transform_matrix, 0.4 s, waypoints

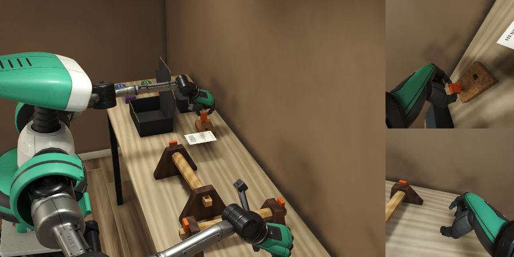R 556 -385 188, 8 37 -93, 97 -23 0, 34, tips 16 13 125, 15 80 125, 6 44 75, -10 40 66, -21 39 60. L 687 528 80, 5 43 -90, -99 10 0, 15, tips 15 -25 125, 15 -67 126, 7 -43 74, -10 -40 66, -21 -40 59. Base. Camera 122 -1108 1022, 26 82 -51, 95 -30 0
right matrix: 0.214 0.973 0.083 0.556 0.902 -0.229 0.367 -0.385 0.376 -0.004 -0.927 0.188; gripper: 0.034; thumb: 0.016 0.013 0.125; index: 0.015 0.080 0.125; middle: 0.006 0.044 0.075; ring: -0.010 0.040 0.066; little: -0.021 0.039 0.060
left matrix: -0.092 -0.995 0.046 0.687 -0.897 0.103 0.429 0.528 -0.432 -0.002 -0.902 0.080; gripper: 0.015; thumb: 0.015 -0.025 0.125; index: 0.015 -0.067 0.126; middle: 0.007 -0.043 0.074; ring: -0.010 -0.040 0.066; little: -0.021 -0.040 0.059
base: 0.000 0.000 0.000

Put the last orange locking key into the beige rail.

right thumb: 0.015 0.013 0.125; index: 0.015 0.081 0.126
left matrix: -0.092 -0.995 0.046 0.688 -0.897 0.103 0.429 0.528 -0.432 -0.002 -0.902 0.084; gripper: 0.000; thumb: 0.016 -0.040 0.121; index: 0.017 -0.053 0.121; middle: 0.007 -0.043 0.069; ring: -0.010 -0.040 0.061; little: -0.020 -0.040 0.056
